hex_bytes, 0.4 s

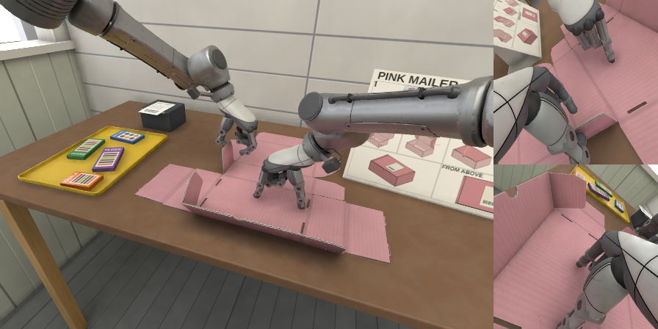R 84 395 493, 0 100 1, -92 -1 40, 64, tips 9 -5 134, 16 102 137, 7 48 68, -11 46 61. L -19 357 649, -13 99 5, -94 -14 31, 21, tips 15 -21 123, 18 -70 124, 7 -47 80, -11 -43 71. Base. Camera 411, 2 52 85, 100 -3 0

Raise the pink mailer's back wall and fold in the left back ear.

80080080080080080085B8008008008037F47FE8008008008008008007E984B7FD800800800D64800800800804847803800800800800800800800800800
